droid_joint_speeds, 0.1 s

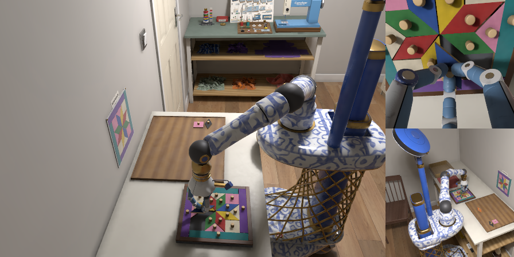R joints -73 64 -48 69 47 66 -32, 449 439 857, 1 0 -100, 56 83 0, 7, tips 0 -11 146, 10 5 146, -10 5 146. Torso joints 530. Base. Camera 377 1150 1717, 10 -80 -59, -99 -9 -5

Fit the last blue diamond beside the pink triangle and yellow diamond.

[0.00, 0.04, 0.01, -0.08, -0.03, 0.04, 0.01, 1.00, 0.000, 0.000, 0.000, 0.000, 0.000, 0.000, 0.000, 0.000, 0.000, 0.000, 0.000, 0.000, 0.00]
